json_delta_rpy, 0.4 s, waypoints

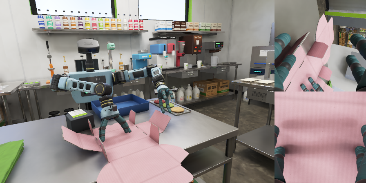R 679 -22 23, 45 5 -89, 12 -99 0, 112, tips 19 -66 131, 19 66 131, -19 65 131, -19 -66 131. L 681 274 115, 84 -31 -44, 41 -16 90, 84, tips 19 50 131, 19 -50 131, -19 -47 131, -19 50 131. Base. Camera 1343 -210 390, -88 41 -24, 43 90 -5

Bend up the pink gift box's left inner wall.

{"right": {"position": {"x": 0.5, "y": -0.5, "z": -8.5}, "rotation": {"roll": -1.9, "pitch": -0.2, "yaw": 0.2}, "thumb": {"thumb_x": 0.0, "thumb_y": 0.4, "thumb_z": -0.1}, "index": {"index_x": 0.0, "index_y": -0.1, "index_z": 0.1}, "middle": {"middle_x": 0.0, "middle_y": -1.9, "middle_z": 0.6}, "ring": {"ring_x": 0.0, "ring_y": 8.4, "ring_z": 3.3}}, "left": {"position": {"x": -27.6, "y": 35.1, "z": -25.7}, "rotation": {"roll": -0.7, "pitch": 0.0, "yaw": 0.1}, "grip": 0.76, "thumb": {"thumb_x": 0.0, "thumb_y": 0.2, "thumb_z": 0.0}, "index": {"index_x": 0.0, "index_y": -0.3, "index_z": 0.0}, "middle": {"middle_x": 0.0, "middle_y": -3.1, "middle_z": 0.1}, "ring": {"ring_x": 0.0, "ring_y": 0.3, "ring_z": 0.0}}}
